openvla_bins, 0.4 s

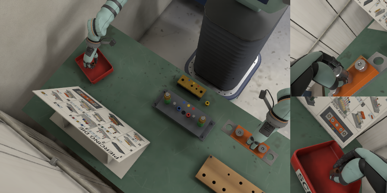R -238 -148 1424, 6 33 94, -61 76 -23, 12, tips 12 26 105, 18 50 105, 3 50 105. L 365 147 1052, 1 39 92, 61 -73 30, 16, tips 12 -25 104, 19 -55 105, 3 -51 105. Base. Camera 1303, -6 -33 -94

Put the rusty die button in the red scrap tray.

128 129 132 128 128 128 38 127 122 129 128 132 129 128 131 129 128 128 128 128 128 128 2 128 128 128 128 128 128 128 128 128 128 128 128
